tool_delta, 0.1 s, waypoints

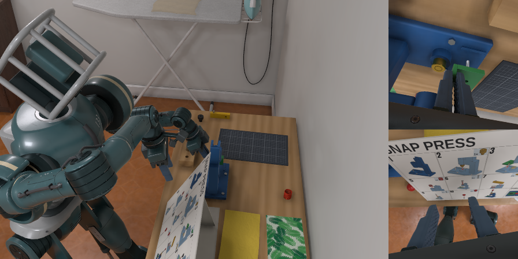R -72 868 926, 27 96 5, 4 4 -100, 45. L 61 1090 1234, 50 87 -6, 12 0 99, 5. Base. Camera 1173, 0 61 79, 100 -1 0

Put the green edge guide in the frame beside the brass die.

R500500500 L501503507500500500496 B500500500
